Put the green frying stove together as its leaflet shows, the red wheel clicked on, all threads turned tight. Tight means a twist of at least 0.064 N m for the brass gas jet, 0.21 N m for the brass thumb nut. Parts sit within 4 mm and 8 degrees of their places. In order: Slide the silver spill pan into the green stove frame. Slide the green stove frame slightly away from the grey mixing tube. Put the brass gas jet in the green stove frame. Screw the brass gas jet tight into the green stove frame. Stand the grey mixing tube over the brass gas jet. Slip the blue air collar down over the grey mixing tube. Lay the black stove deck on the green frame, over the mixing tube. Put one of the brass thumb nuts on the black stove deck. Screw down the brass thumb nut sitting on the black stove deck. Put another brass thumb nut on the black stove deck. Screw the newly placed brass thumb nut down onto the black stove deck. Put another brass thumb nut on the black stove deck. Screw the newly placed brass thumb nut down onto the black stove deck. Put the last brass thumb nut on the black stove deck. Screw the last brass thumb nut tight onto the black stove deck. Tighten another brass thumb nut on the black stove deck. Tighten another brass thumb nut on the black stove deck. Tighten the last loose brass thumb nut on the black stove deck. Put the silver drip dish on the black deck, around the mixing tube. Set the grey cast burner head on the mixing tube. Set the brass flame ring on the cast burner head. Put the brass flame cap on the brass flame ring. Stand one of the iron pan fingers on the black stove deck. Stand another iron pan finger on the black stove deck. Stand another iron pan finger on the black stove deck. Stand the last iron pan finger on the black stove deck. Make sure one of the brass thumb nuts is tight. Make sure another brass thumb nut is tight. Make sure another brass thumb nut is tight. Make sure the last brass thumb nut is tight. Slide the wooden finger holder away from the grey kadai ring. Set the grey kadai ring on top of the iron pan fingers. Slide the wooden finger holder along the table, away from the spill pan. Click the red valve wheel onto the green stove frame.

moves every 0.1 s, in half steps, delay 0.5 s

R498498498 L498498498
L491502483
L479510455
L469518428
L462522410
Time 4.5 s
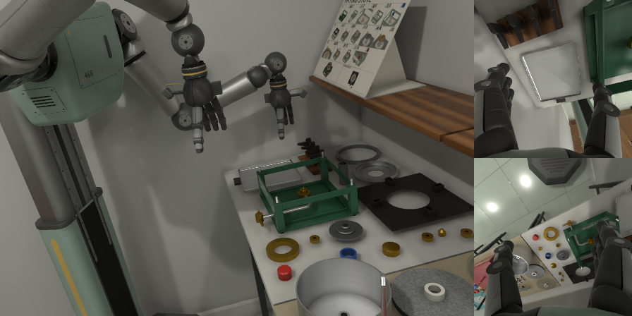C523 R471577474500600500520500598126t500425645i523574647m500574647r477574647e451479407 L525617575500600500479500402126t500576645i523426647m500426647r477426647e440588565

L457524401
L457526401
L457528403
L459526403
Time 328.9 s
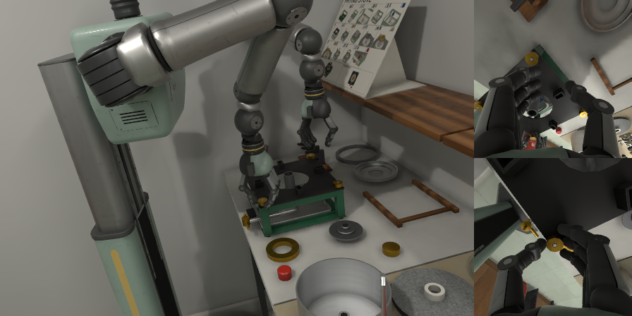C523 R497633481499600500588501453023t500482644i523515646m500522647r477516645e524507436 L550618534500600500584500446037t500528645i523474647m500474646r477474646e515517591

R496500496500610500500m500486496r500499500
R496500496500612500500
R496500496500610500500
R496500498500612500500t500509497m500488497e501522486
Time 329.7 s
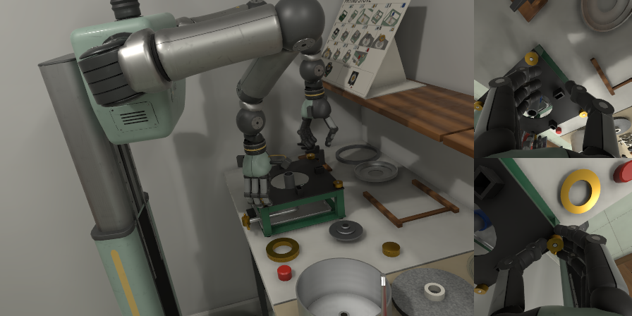C523 R498633481500600500444500417022t500482644i523511645m500522647r477512644e526518428 L550618534500600500584500446037t500528645i523474647m500474646r477474646e514517591

R496500500500612498500m500489497e501522488
R496500500498612498500
R496500500500610500500t500508497
R496500500500612500500e497522488
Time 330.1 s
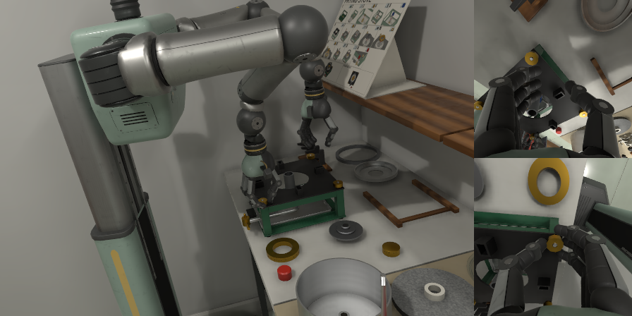C523 R498633480500600500401500487022t500482644i523511645m500522647r477513645e526523424 L550618534500600500584500446037t500528645i523474647m500474646r477474646e514518591

R500500504500612498500t500509497m500491498
R506500506500612496500
R514500505500614494500e500492504
R520500505500616494500t500505498e502484504
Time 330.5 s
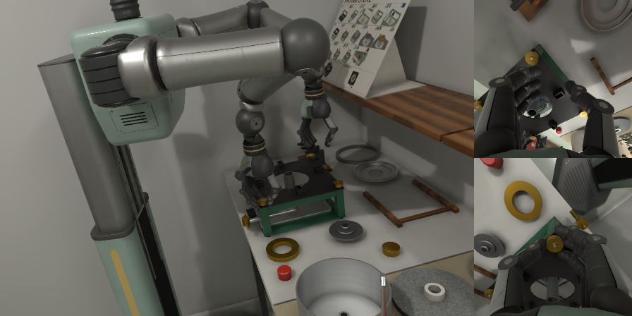C523 R497633479499600499424500565022t500482644i523512645m500522647r477513645e526528421 L549618534500600500584500446037t500528645i523474647m500474646r477474646e514518591

R516502501498614498500t500503499e500504496
R510502497498606498500t500503499i500501501m500496499r500497499e499516490
R508502493500566498500m500497499
R505502490500526498500
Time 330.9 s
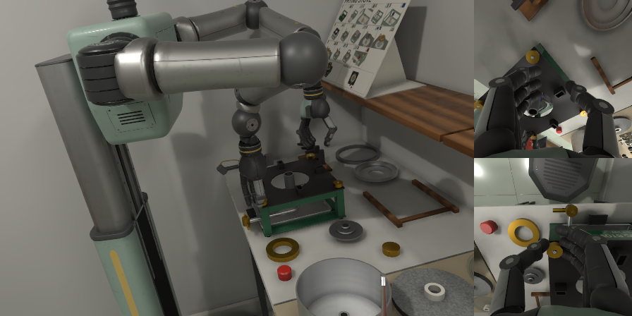C523 R495633480499600500497500600012t500487643i523512645m500517647r477520647e526531421 L549618534500600500584500446037t500528645i523474647m500474646r477474646e514517591

R503502490498504498500t500503499
hold
hold
R498498498500500500500
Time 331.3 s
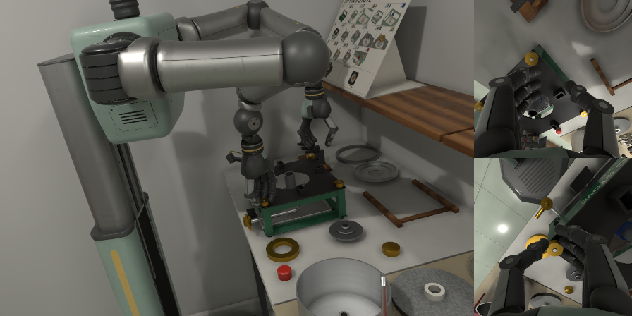C523 R496633481499600500560500580015t500485644i523512645m500517647r477518647e526532421 L550619534500600500584500446037t500528645i523474647m500474646r477474646e515517591

hold
hold
hold
hold
R498498498500500500500
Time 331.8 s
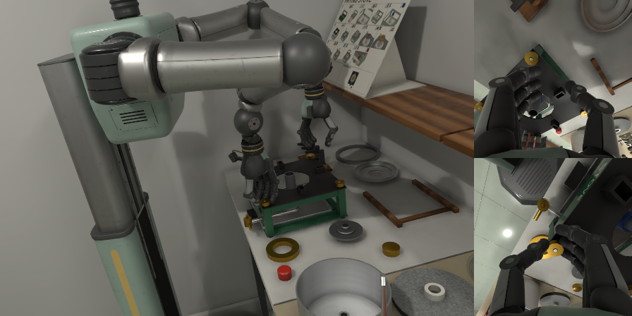C523 R497633481500600500564500576015t500485643i523513646m500518647r477519647e526533420 L550618534500600500584500446037t500528645i523474647m500474646r477474646e515517591

hold
hold
hold
R500500494t500501500m500498500r500497500
R501502492500498498500t500501500m500499500r500499500
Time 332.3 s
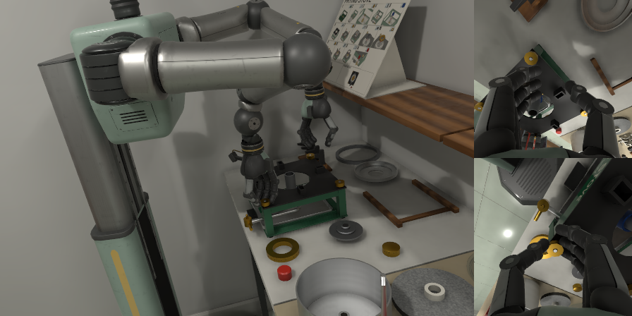C523 R497633481499600500565500576015t500485643i523513646m500518647r477519647e526533421 L550618534500600500584500446037t500528645i523474647m500474646r477474646e515517591

Rt500499500i500501500m500501500r500501500
R502502494
R504502496t500498500i500502500m500501500r500502500
R504496498i500502500m500502500
R504476498t500495500i500505500m500505500r500505500e503460508
R502456500t500490500i500510500m500509499r500508500e505438508
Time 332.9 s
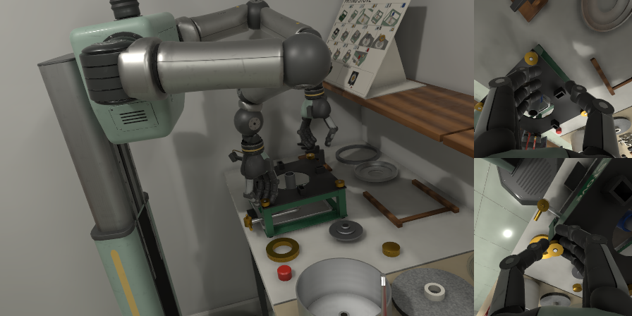C523 R497633481500600500564500577015t500485644i523513646m500518647r477519647e526533420 L549618534500600500584500446037t500528645i523474647m500474646r477474646e514517591

R498464500t500488501i500511501e502460504
Rt500491501m500504500r500503500e500486500
Rt500496501
Rm500499500
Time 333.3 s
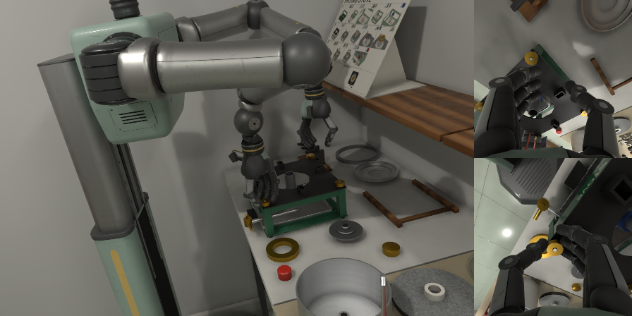C523 R497632481500600500564500577020t500483644i523515646m500521647r477521647e526529421 L549618534500600500584500446037t500528645i523474647m500474646r477474646e515517591

Rt500499500i500502500m500499500
Rt500493502i500511502m500506502r500510502
Rt500477505i500532503m500521504r500531503
Rt500462503i500562492m500535503r500562491
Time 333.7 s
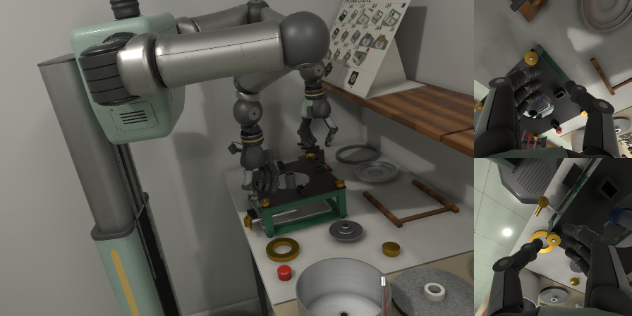C523 R497627481500600500564500577037t500473645i523525647m500528646r477527647e526524422 L549618534500600500584500446037t500528645i523474647m500474646r477474646e515517591

Rt500461499i500558487m500536499r500558486
Rt500468495i500541485m500529496r500541485
Rt500482495i500516491m500517496r500519489
Rt500490497i500512491r500511492
Ri500508493r500509493
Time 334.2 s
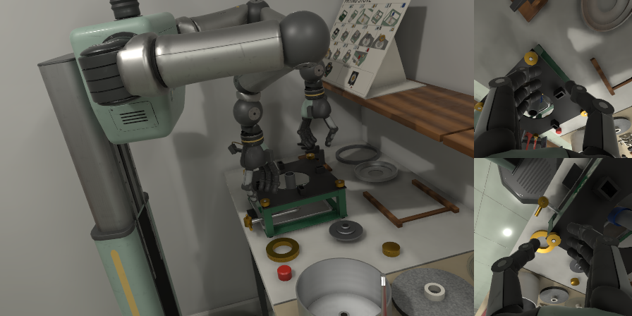C523 R498627481500600500564500577059t500462648i523544650m500538650r477544650e526524422 L549618534500600500584500446037t500528645i523474647m500474646r477474646e515517591

Ri500508493
R498498498500492500500t500503500m500497500
R498498498500472500500t500507500m500494500
R498498498500454500500t500510500m500491500
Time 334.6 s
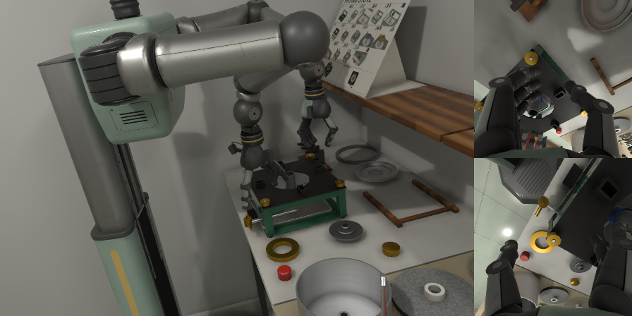C523 R497627481500600500564500577126t500428646i523594636m500572647r477595635e526524422 L549618534500600500584500446037t500528645i523474647m500474646r477474646e514517591

R498498498500444500500t500511500m500490500
R498496500500442500500t500510500m500489500
R498496500500440500500t500508500m500489500
R498496500500438500500t500506499m500489499e500484504
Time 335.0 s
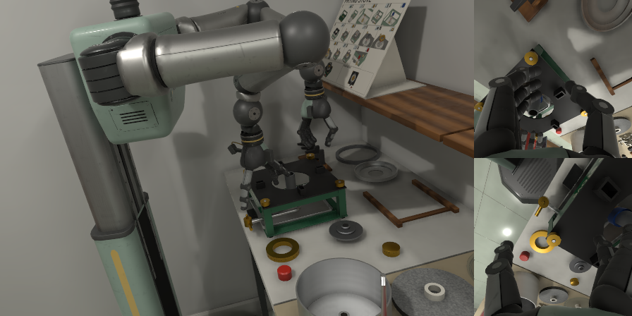C523 R497627481500600500562500578126t500425645i523602630m500573647r477603629e526524422 L549618534500600500584500446037t500528645i523474647m500474646r477474646e514517591

R498496500500438502500t500505499m500489499
R498496498500434500500t500506499m500489500
R498496498502432500500t500507499m500489500
R498496500502432500500t500508500m500488501e498482504
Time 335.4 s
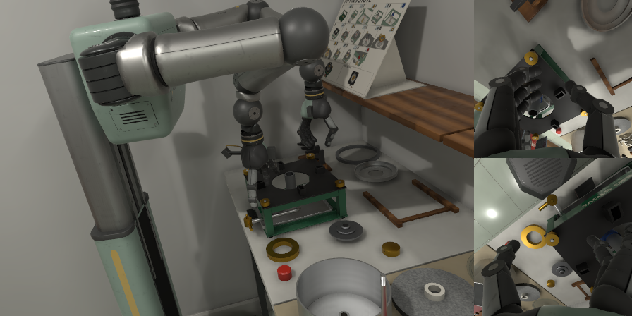C523 R498626481500600500521500598104t500438646i523602629m500560647r477603629e526521423 L549618534500600500584500446037t500528645i523474647m500474646r477474646e514517591

R500496500500430500500t500509500m500488500
R498494500500426500500t500509500m500488500
R498496498500426502500t500509500m500489500
R498496498500424500500t500509500m500495500e498480506
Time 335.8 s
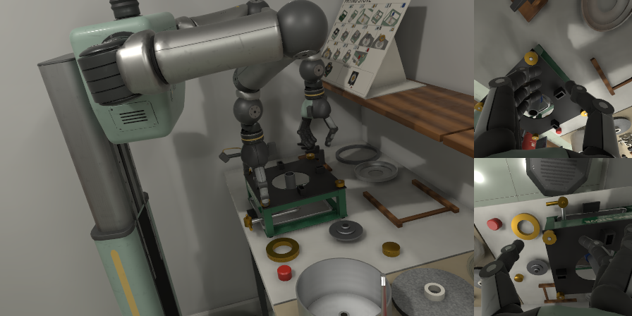C523 R497626481500600500472500596085t500444645i523602629m500547646r477603629e526518424 L549618534500600500584500446037t500528645i523474647m500474646r477474646e515517591

R498496500500420500500t500509500m500496500
R498494500500418500500t500510500m500498500
R500494500502418500500t500511500
R498496498502418500500t500501500i500500501m500496499
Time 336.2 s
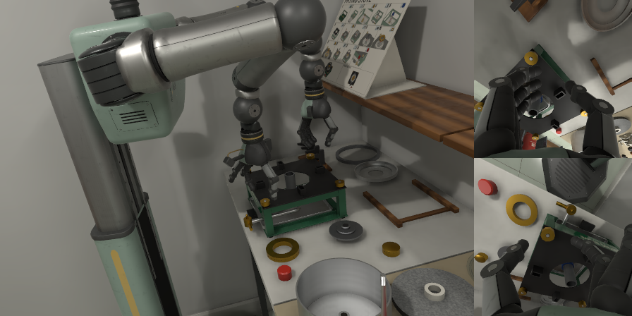C523 R498625481500600500431500572065t500452645i523603629m500535647r477603629e526515426 L549618534500600500584500446037t500528645i523474647m500474646r477474646e515517591

R498496498500416500500t500504499i500497503m500490498r500498502e497480508
R498496500500416500500t500502500i500500501m500499500r500499500
R498498500500416500500t500505500m500502501
R498502498500426500500t500502500i500501499m500504501e497486508
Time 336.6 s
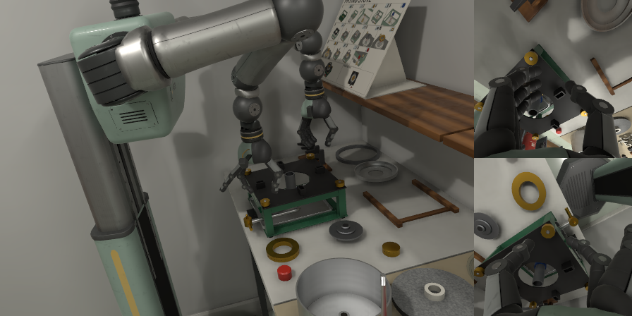C523 R498624482500600500401500513048t500463645i523603629m500528647r477603629e525511428 L549618534500600500584500446037t500528645i523474647m500474646r477474646e515517591

R498510498500444500500t500503500m500503500
R498512498500464500500t500502500i500502498r500502498
R498506498500484500500m500501500
Rr500502498
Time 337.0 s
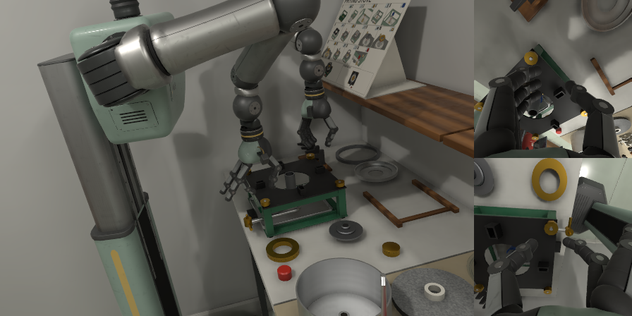C523 R498624482500600500409500458038t500466645i523602630m500522646r477602630e525507429 L549618534500600500584500446037t500528645i523474647m500474646r477474646e515517591

hold
Rr500502498
R500506496
R503518490r500504497
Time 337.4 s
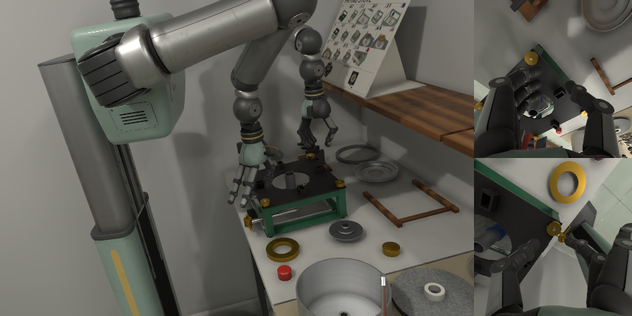C523 R498626482500600500437500423040t500470645i523600631m500527646r477598633e524506432 L549618534500600500584500446037t500528645i523474647m500474646r477474646e514517591

R505528486
R505530486
R505524490r500504496
Rr500504496
hold
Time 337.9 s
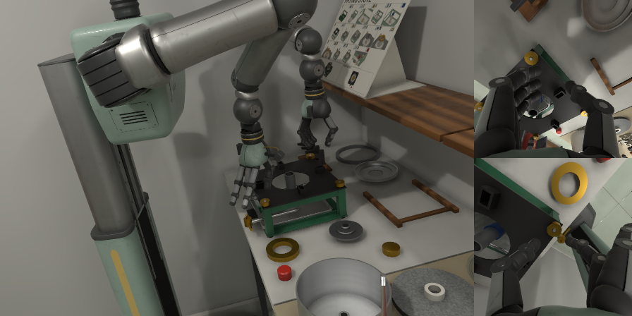C523 R498627481500600500437500422039t500470645i523601631m500527647r477595635e525508431 L549618534500600500584500446037t500528645i523474647m500474646r477474646e514517591

Rr500503498
hold
Rt500503500i500502498m500497500r500504497
R498500498t500506500m500494500
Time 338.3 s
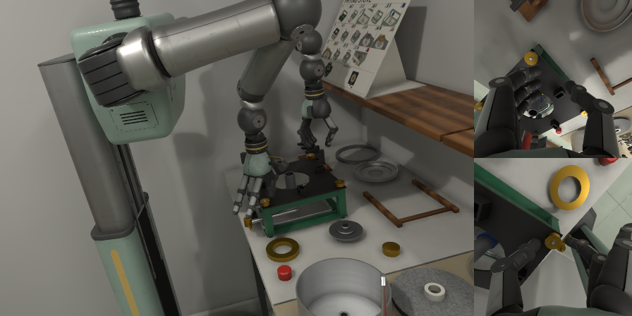C523 R500633479500600500437500423039t500470645i523601631m500527647r477599632e525512430 L550618534500600500584500446037t500528645i523474647m500474646r477474646e514517591

Rt500509500m500491500
Rt500511500m500489500
Rt500512500m500489500
Rt500503499i500502498m500494498r500501499
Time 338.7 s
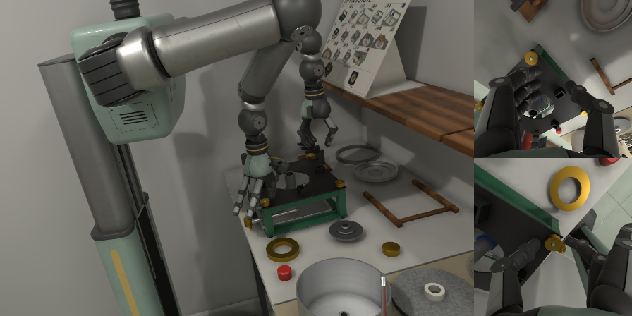C523 R500633479500600500437500423039t500470645i523601631m500527647r477600631e525512430 L549618534500600500584500446037t500528645i523474647m500474646r477474646e514517591

Rt500510495i500499500m500481491r500499501
Rt500518491i500496503m500469483r500496504
Rt500522489i500494505m500466481r500493506
Rt500524490i500495504m500466482r500492506
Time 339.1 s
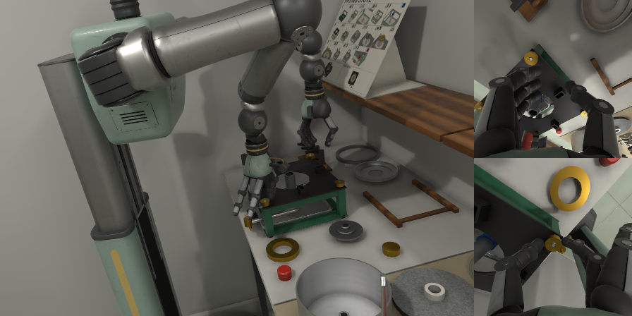C523 R500633479500600500437500423023t500479645i523600631m500520647r477601631e525512430 L549618534500600500584500446037t500528645i523474647m500474646r477474646e514517591

Rt500523490i500497502
Ri500497502r500494504
Rr500494504
Ri500497502r500493504
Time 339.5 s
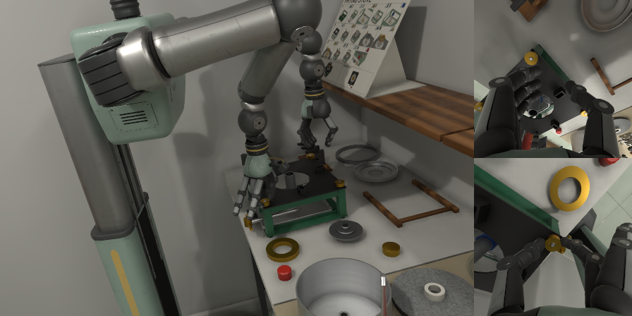C523 R500633479500600500437500423020t500480644i523595636m500518646r477598633e525512430 L549618534500600500584500446037t500528645i523474647m500474646r477474646e514517591

R498498498
hold
R498498498502504500500i500498501r500496502
R498498498502514500500r500495502
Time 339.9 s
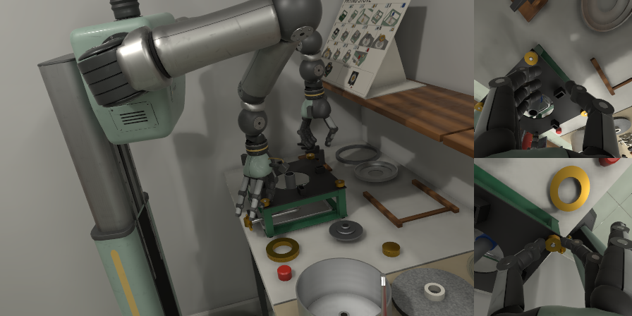C523 R500633479500600500437500422020t500480644i523590639m500518646r477590639e525512430 L549618534500600500584500446037t500528645i523474647m500474646r477474646e514517591

R498498498500518500500
Ri500498501r500496502
hold
Ri500497502r500498501
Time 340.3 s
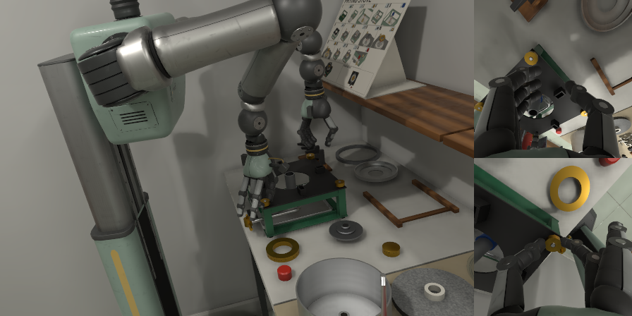C523 R500633479500600500436500423020t500480644i523588641m500518646r477584642e526512430 L549618534500600500584500446037t500528645i523474647m500474646r477474646e514517591

hold
R498498498500506500500
R498498498500524500500i500500499
R498496498500530500500
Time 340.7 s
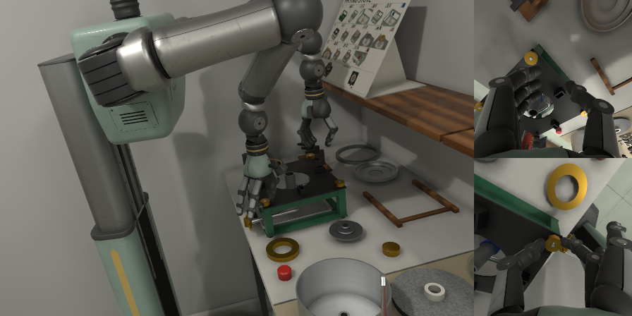C523 R500633479500600500430500428020t500480644i523585642m500518646r477579645e526513429 L549618534500600500584500446037t500528645i523474647m500474646r477474646e514517591

R498496498502518498500
Ri500496502
R498498498500500500500i500494503
Re498492506
hold
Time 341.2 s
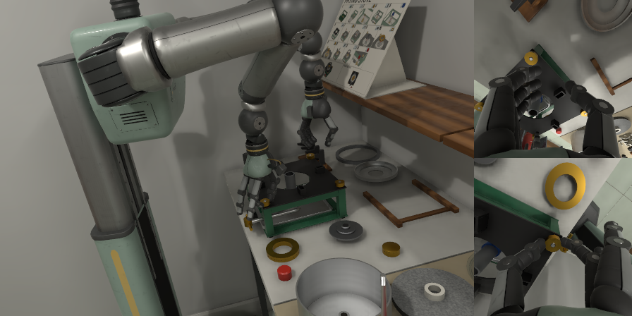C523 R500633479499600500423499437020t500480644i523583643m500518646r477578645e526514428 L549618534500600500584500446037t500528645i523474647m500474646r477474646e514517591

hold
R498496500500518500500
R498496500500534500500
R498498500500538498500
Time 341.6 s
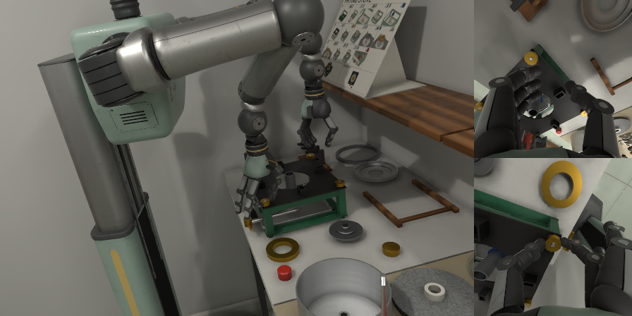C523 R500633479500600500420500440020t500480644i523580644m500518646r477578645e526513429 L549618534500600500584500446037t500528645i523474647m500474646r477474646e514517591

R498496500500536498500
R498496500502522500500
R500498500502508500500
hold
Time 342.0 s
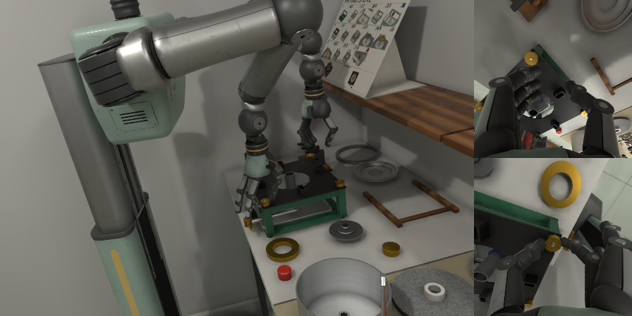C523 R500633479500600500415499448020t500480644i523578645m500518646r477578645e526514428 L549618534500600500584500446037t500528645i523474647m500474646r477474646e514517591

hold
R498496500500514500500
R498496500500526500500
R498496500500530498500
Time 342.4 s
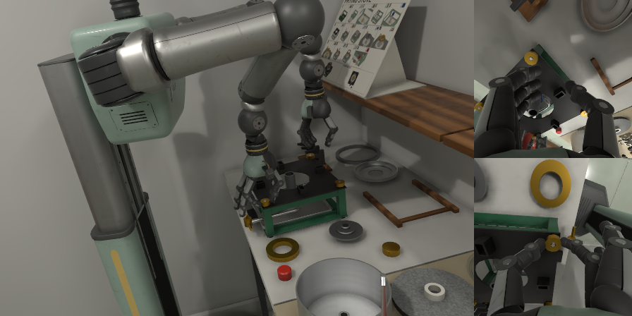C523 R499633479500600500406500466020t500480644i523578645m500518646r477578645e526515427 L549618534500600500584500446037t500528645i523474647m500474646r477474646e514517591

R498496500500528498500
R498496500500518500500
hold
hold
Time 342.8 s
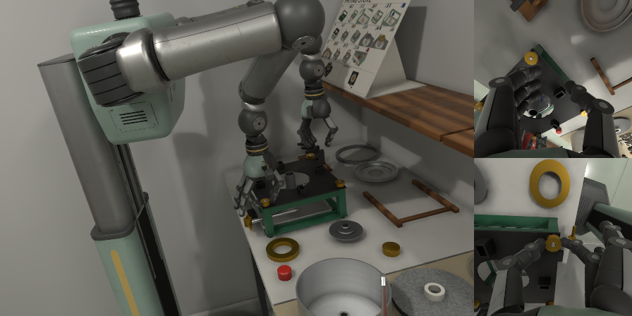C523 R499633479500600500404500473020t500480644i523578645m500518646r477578645e526516427 L549618534500600500584500446037t500528645i523474647m500474646r477474646e514517591

R500496500500518498500
R500496500500532498500
R500496500502524500500
hold
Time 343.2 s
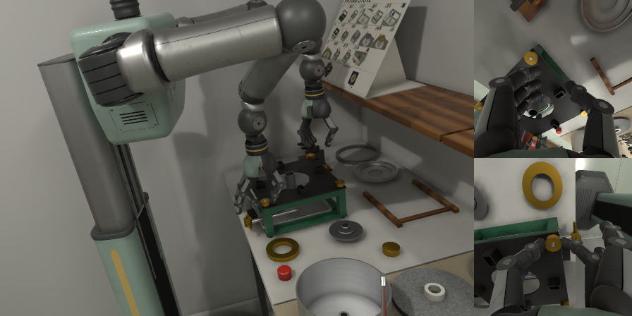C523 R499633479500600500401500488020t500480644i523578645m500518646r477578645e526517426 L549618534500600500584500446037t500528645i523474647m500474646r477474646e514517591

hold
R500496500500502498500t500517493m500473488
Rt500506498m500490497
Rt500499500m500500501
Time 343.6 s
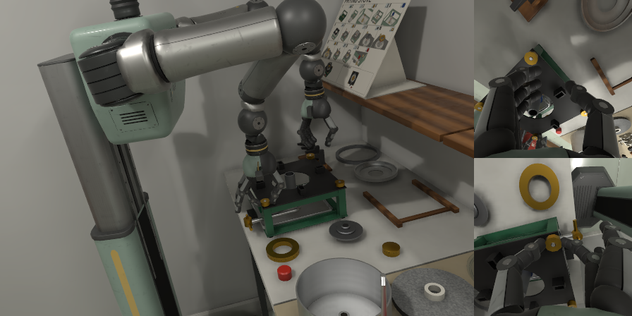C523 R499633479500600500400500501020t500480644i523578645m500518646r477578645e526518425 L549618534500600500584500446037t500528645i523474647m500474646r477474646e514517591

R498498498m500501500
R498498498t500499500
R498498498498494500500t500499500m500500499
R498498498498462500500t500497500m500502499e499488512
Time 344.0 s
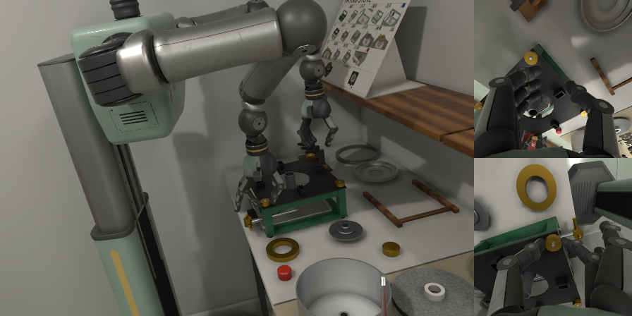C523 R499633479500600500400500504020t500480644i523578645m500519646r477578645e526518425 L549618534500600500584500446037t500528645i523474647m500474646r477474646e514517591

R498500498500428500500t500493500i500508496m500505499r500508496
R498500498502414500500t500494500i500514492m500506499r500516491
R498498498502412500500t500496500i500517490m500504500r500517490e497478512
R498498496500412500500i500513491m500501500r500515490
R498498496500418500500i500512492r500511492
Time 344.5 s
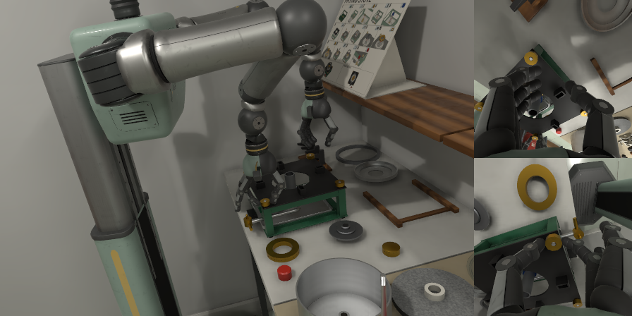C523 R500633479500600500400500498025t500478644i523578645m500522647r477578645e526517427 L550618534500600500584500446037t500528645i523474647m500474646r477474646e514517591

R498498498500450500500i500509493r500508494
R498498498500482500500r500505496
hold
Rr500501499
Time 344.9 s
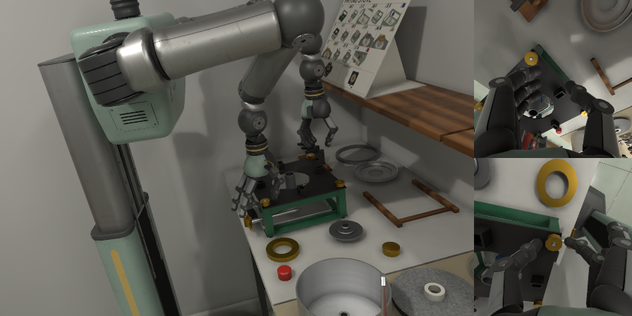C523 R500633479500600500416500445036t500473645i523589639m500526646r477590639e526514428 L549618534500600500584500446037t500528645i523474647m500474646r477474646e514517591

Rt500501500i500501499
Rt500505500m500496500
R498500500t500508500m500492500
Rt500511500m500489500
